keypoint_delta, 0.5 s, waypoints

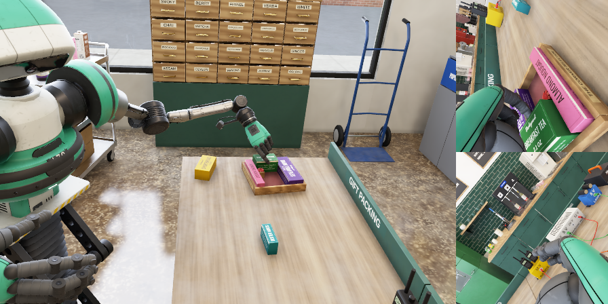R -205 360 408, 67 10 74, 73 10 -68, 96, tips 15 -12 123, 21 106 124, 4 106 125, -13 107 122, -28 104 102. L 172 705 1297, 49 86 11, -22 0 98, 32, tips 14 -15 124, 15 -80 125, 6 -45 62, -10 -43 56, -22 -42 51. Base. Camera 769, 2 47 88, 100 -5 0

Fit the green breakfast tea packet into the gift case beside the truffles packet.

R500500500 L500504500500500505501500496t500501500i500499500m500501500r500500500l500500500 B500500500
